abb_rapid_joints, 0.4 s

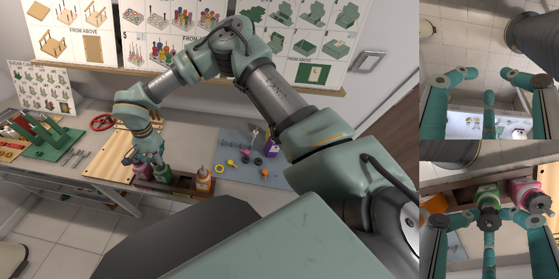R joints 104 7 -118 97 -99 74 -131, 461 12 202, 0 0 -100, 97 23 0, 32, tips 0 -24 145, 20 12 146, -22 13 146. L joints 14 130 14 102 -93 134 -117, 269 426 584, 0 0 -100, 5 -100 0, 40, tips 0 28 146, 24 -14 146, -24 -14 146. Torso joints 458. Head -25 50. Camera 95 -30 690, 58 -28 -77, -43 -90 0
T_ROB_R: MoveAbsJ [104.1,7.3,-117.6,97.0,-99.0,74.4,-130.6], vmax, fine, tool0;
T_ROB_R: g_MoveTo 32.4;
T_ROB_R: Set_thumb [0.0,-23.8,145.4];
T_ROB_R: Set_index [20.5,12.2,145.8];
T_ROB_R: Set_middle [-21.7,12.6,145.7];
T_ROB_L: MoveAbsJ [13.9,130.5,14.3,102.4,-92.8,133.8,-117.5], vmax, fine, tool0;
T_ROB_L: g_MoveTo 39.7;
T_ROB_L: Set_thumb [0.0,28.0,146.4];
T_ROB_L: Set_index [23.9,-14.0,146.2];
T_ROB_L: Set_middle [-24.1,-13.9,146.2];
Set_torso [458.4];
Set_head [-25.4,50.0];

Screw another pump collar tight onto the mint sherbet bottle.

T_ROB_R: MoveAbsJ [103.0,7.1,-118.2,96.6,-99.8,73.5,-130.0], vmax, fine, tool0;
T_ROB_R: g_MoveTo 17.6;
T_ROB_R: Set_thumb [0.0,-4.0,135.6];
T_ROB_R: Set_index [-7.3,-2.2,129.7];
T_ROB_R: Set_middle [5.1,-3.4,129.3];
T_ROB_L: g_MoveTo 39.9;
T_ROB_L: Set_thumb [0.0,28.2,146.4];
T_ROB_L: Set_index [24.3,-14.1,146.3];
T_ROB_L: Set_middle [-24.4,-14.2,146.3];
